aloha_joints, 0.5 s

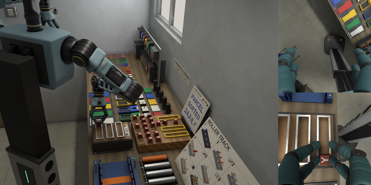R joints 25 44 -71 114 -125 102 121, 214 -185 62, -42 -20 -89, -58 81 8, 14, tips 19 -15 131, 19 15 131, -19 16 131, -19 -16 131. L joints 138 61 -109 123 -58 98 -29, 352 213 464, 0 0 -100, 0 -100 0, 112, tips 19 66 131, 19 -66 131, -19 -66 131, -19 66 131. Torso joints 889. Base. Camera -768 -871 911, 79 36 -49, 42 -91 2
[2.416, 1.059, -1.906, 2.146, -1.013, 1.705, -0.514, 1.00, 0.019, 0.066, 0.131, 0.019, -0.066, 0.131, -0.019, -0.066, 0.131, -0.019, 0.066, 0.131, 0.440, 0.764, -1.247, 1.993, -2.173, 1.787, 2.110, 0.13, 0.019, -0.015, 0.131, 0.019, 0.015, 0.131, -0.019, 0.016, 0.131, -0.019, -0.016, 0.131, 0.889, 0.000, 0.000, 0.000]

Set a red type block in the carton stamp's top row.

[2.416, 1.059, -1.906, 2.146, -1.013, 1.705, -0.514, 1.00, 0.019, 0.066, 0.131, 0.019, -0.066, 0.131, -0.019, -0.066, 0.131, -0.019, 0.066, 0.131, 0.438, 0.745, -1.265, 1.961, -2.208, 1.778, 2.112, 0.13, 0.019, -0.016, 0.131, 0.019, 0.015, 0.131, -0.019, 0.009, 0.129, -0.019, -0.009, 0.129, 0.889, 0.000, 0.000, 0.000]
